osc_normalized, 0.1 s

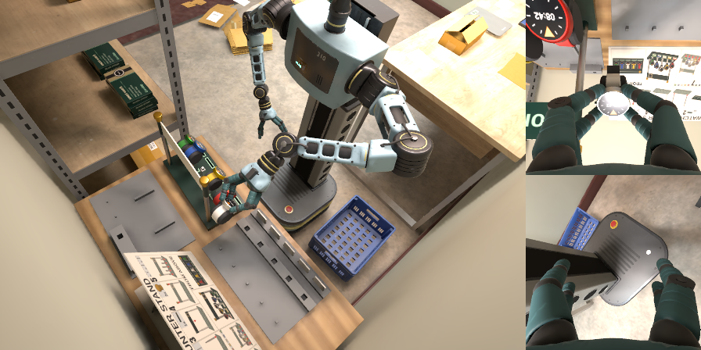R 63 -167 562, 6 61 -79, 63 -64 -45, 112, tips 19 -66 131, 19 66 131, -19 66 131, -19 -66 131. L 609 229 1050, 81 1 -59, -1 100 0, 19, tips 19 17 129, 19 -18 130, -19 -22 131, -19 22 131. Base. Camera 860 562 1880, -39 -36 -85, -78 62 9

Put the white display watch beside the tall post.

[0.000, 0.000, 0.000, 0.000, 0.000, 0.000, -1.00, 0.000, 0.000, 0.000, 0.000, 0.000, 0.000, 0.000, 0.000, 0.000, 0.000, 0.000, 0.000, -0.084, -0.125, 0.054, -0.006, 0.006, -0.012, 0.92, 0.000, 0.000, 0.000, 0.000, 0.000, 0.000, 0.000, 0.000, 0.000, 0.000, 0.000, 0.000, 0.000, 0.000, 0.000]
